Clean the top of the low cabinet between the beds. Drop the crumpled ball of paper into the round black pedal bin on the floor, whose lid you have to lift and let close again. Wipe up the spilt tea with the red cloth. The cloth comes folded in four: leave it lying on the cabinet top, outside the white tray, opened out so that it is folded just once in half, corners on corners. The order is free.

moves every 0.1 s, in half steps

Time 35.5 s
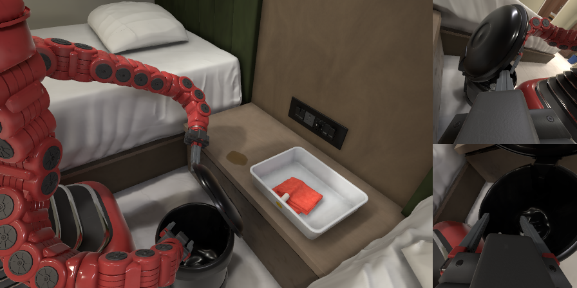C539 R473696376509564576571549450071e419642318 L482664413496535406415449484000e445611473

R496470482
R491444464
R486422448
R482416443
R477408442e480446456
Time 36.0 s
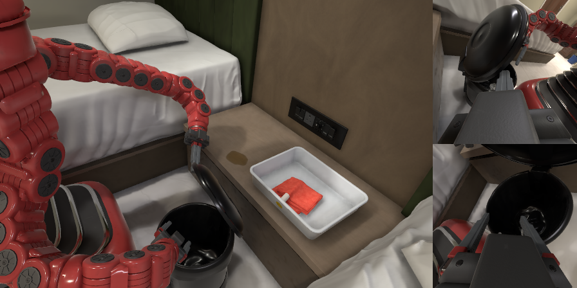C539 R472686369509565576571549450071e416637314 L482664413496535406415449485000e445611473

R476402441e479442453 Le506492499
R471396440
R469392441 L494500498
R467392440 L480514490500508493500
R467398442 L463532483500516486500
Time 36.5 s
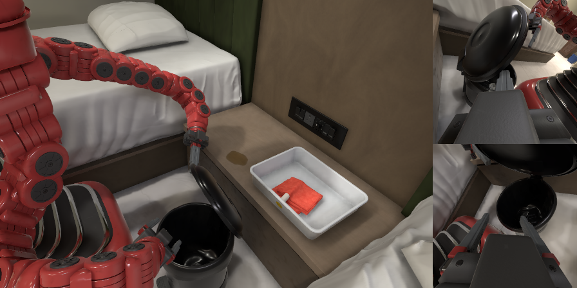C539 R466664356510565576571549449071e411625305 L481665412495535406414450486000e446610473

R476426458 L449548478500522480500
R483458478 L446558479502522477500e476560475
L454560482503516475500e478538487
L463560483506510475500e482514497
L466562486510504473500e474508509
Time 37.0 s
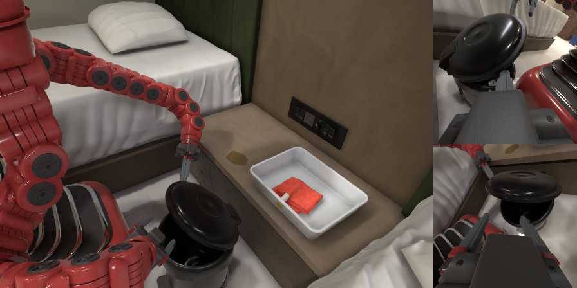C539 R464657352509564576571549450071e410621301 L472677408490538408406465496000e441619470

L468564487512502469500e469506510
L470570491514502466500
L477576494516500464500
L483576496516500467500
L487572498514500470500
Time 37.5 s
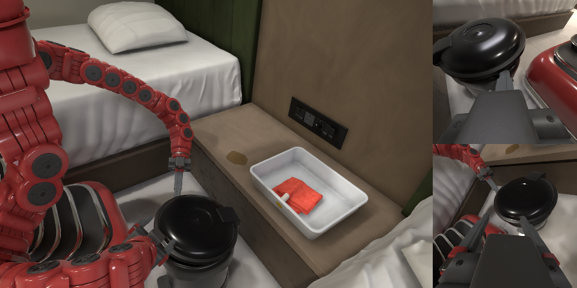C539 R464657352509564576571549450071e410621301 L467693406499548412401487494000e435622470

R498498499 L493564500511500474500
L497556500509500477500
L494542508507498483500
L487524522
L474510536
